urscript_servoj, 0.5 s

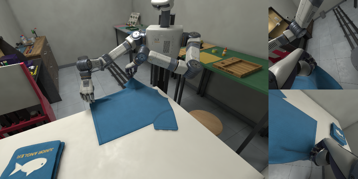R joints 56 41 -30 70 61 -79 -17, 680 -354 842, -5 -3 -100, 90 44 -5, 0, tips 15 41 124, 21 55 126, 4 55 125, -13 49 122, -27 51 110. L joints 73 3 -70 94 88 -75 -24, 393 -174 881, 1 0 -100, 34 94 0, 0, tips 14 -53 119, 21 -54 125, 3 -53 124, -12 -50 122, -28 -52 109. Torso joints 570. Base. Camera 1197 106 1362, -77 -26 -58, -29 96 -5
servoj([0.9841, 0.7083, -0.5303, 1.2249, 1.0709, -1.3727, -0.2947]) # right
rq_move(255) # right
set_thumb([0.015, 0.041, 0.124]) # right
set_index([0.021, 0.055, 0.126]) # right
set_middle([0.004, 0.055, 0.125]) # right
set_ring([-0.013, 0.049, 0.122]) # right
set_little([-0.027, 0.051, 0.110]) # right
servoj([1.2705, 0.0450, -1.2265, 1.6355, 1.5335, -1.3116, -0.4217]) # left
rq_move(255) # left
set_thumb([0.014, -0.053, 0.119]) # left
set_index([0.021, -0.054, 0.125]) # left
set_middle([0.003, -0.053, 0.124]) # left
set_ring([-0.012, -0.050, 0.122]) # left
set_little([-0.028, -0.052, 0.109]) # left
set_torso([0.570])
set_base([0.000, 0.000, 0.0000])

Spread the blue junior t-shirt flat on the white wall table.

servoj([1.0778, 0.6486, -0.5743, 1.1203, 1.0597, -1.4330, -0.3516]) # right
set_thumb([0.015, 0.042, 0.124]) # right
set_index([0.021, 0.055, 0.125]) # right
set_little([-0.027, 0.052, 0.110]) # right
servoj([1.3194, 0.0793, -1.1417, 1.5309, 1.6857, -1.4402, -0.6435]) # left
set_thumb([0.021, -0.079, 0.101]) # left
set_index([0.020, -0.033, 0.114]) # left
set_middle([0.005, -0.042, 0.119]) # left
set_ring([-0.012, -0.049, 0.122]) # left
set_little([-0.027, -0.052, 0.109]) # left
set_base([0.000, 0.000, 0.0004])
